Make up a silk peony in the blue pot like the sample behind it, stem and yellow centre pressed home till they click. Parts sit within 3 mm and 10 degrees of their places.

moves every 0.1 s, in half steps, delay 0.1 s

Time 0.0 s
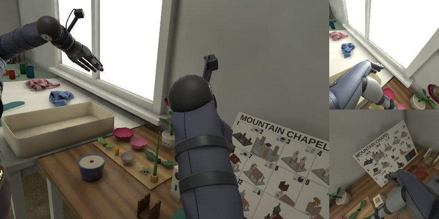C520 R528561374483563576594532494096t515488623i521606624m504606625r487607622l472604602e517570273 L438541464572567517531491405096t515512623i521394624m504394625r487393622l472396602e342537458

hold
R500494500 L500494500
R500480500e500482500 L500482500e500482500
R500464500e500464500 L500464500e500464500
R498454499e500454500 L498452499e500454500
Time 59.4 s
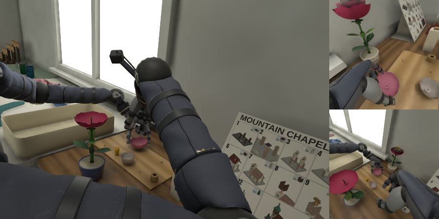C520 R481564393458589518540500592018t515523624i515570626m506544574r490540566l479539559e519553291 L482616459509588452402500482049t515498626i515411626m506457567r490460559l479460554e377573460

L498454499t501497500
L495444493t501496500i500503500m500499498r500499499l500499499e493472512
L489432478500510500500i500504500r499499499l500499499
L482424465500520500500t500496500m500499499
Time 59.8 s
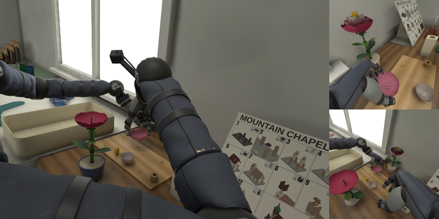C520 R481564393458589518540500592018t515523624i515570626m506544574r490540566l479539559e519553291 L481604458509588453401500483048t516497626i515412626m506456563r490459557l478459552e376569462

L478418460500522500500t499495500i500505500r500499499
L477416456499522502500r500499499
L477414456499524502500t500494500i500505500r500499499
L477416456500524500500
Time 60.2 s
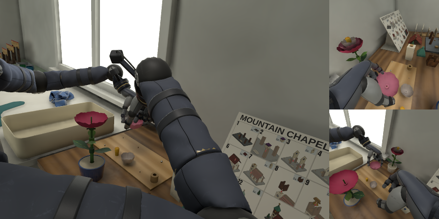C520 R481564393458589518540500592018t515523624i515570626m506544574r490540566l479539559e519553291 L476586449500588452400500500048t515497625i515412626m506455563r490458556l478458551e375563464

L477416456500524500500t501494500i500506500
L477416456499524502500
L476418453497524500500
L474424449497526500500t500493500i501507500
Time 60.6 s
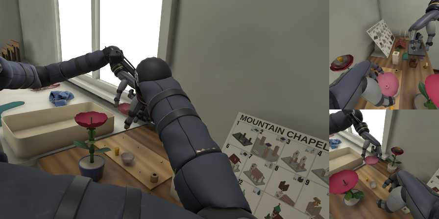C520 R481564393458589518540500592018t515523624i515570626m506544574r490540566l479539559e519553291 L471567439491588453402500518048t515497625i515413626m506455563r490457556l478458551e378558465

L469440439500524500500e516478505
L463460432500522500500
L458482425499522502500
L459498429499522502500
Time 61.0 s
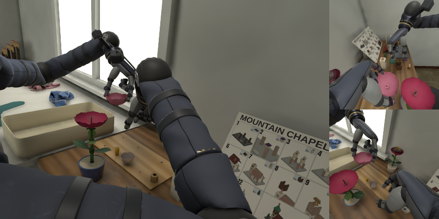C520 R481564393458589518540500592018t515523624i515570626m506544574r490540566l479539559e519553291 L463556425483588455407500536047t515496625i516413626m506455563r490457556l478458551e381554466

L471512446
L483518466498504499500
L490514484
hold
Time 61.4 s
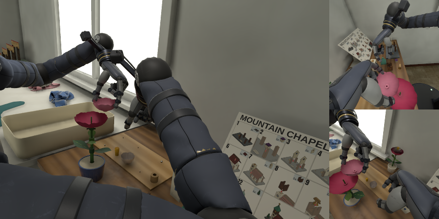C520 R481564393458589518540500592018t515523624i515570626m506544574r490540566l479539559e519553291 L457558414479588456410500543047t515496625i516413626m506455563r490457556l478458551e379555466

hold
hold
L489500494
L477500487
L467500484
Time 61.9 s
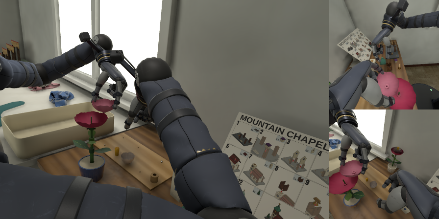C520 R482564393458589518540500592018t515523624i515570626m506544574r490540566l479539559e519553291 L457559414480588456410501543047t515496625i516413626m506455563r490457556l478458551e378555466

L465500482
L471502485
L480502489
L489506494
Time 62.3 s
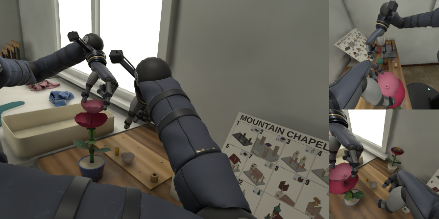C520 R481564393458589518540500592018t515523624i515570626m506544574r490540566l479539559e519553291 L449559410480588456410501543047t515496625i516413626m506455563r490457556l478458551e371554466

L497510497
L500512500
L500514500
L500520500t501492500i500507500
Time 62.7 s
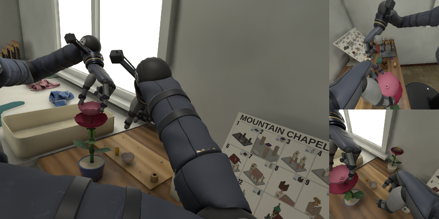C520 R481564393458589518540500591018t515523624i515570626m506544574r490540566l479539559e519553291 L448561409480588456410501543047t515496625i516413626m506455563r490457556l478458551e369554466

L500526500
L500524500
L500520500
hold
